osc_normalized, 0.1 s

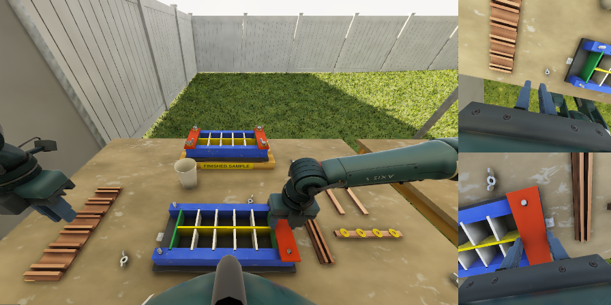R 339 -157 92, 2 2 -100, 0 -100 -2, 48. L 298 369 214, 0 0 -100, -1 -100 0, 17. Base. Head 0 38. Camera 116 0 534, 79 0 -62, 0 -100 0

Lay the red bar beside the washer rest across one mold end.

[0.007, 0.001, -0.004, -0.007, 0.008, 0.000, 0.31, 0.000, 0.000, 0.000, 0.000, 0.000, 0.000, 0.69, 0.000, 0.000, 0.000, 0.000, 0.000]
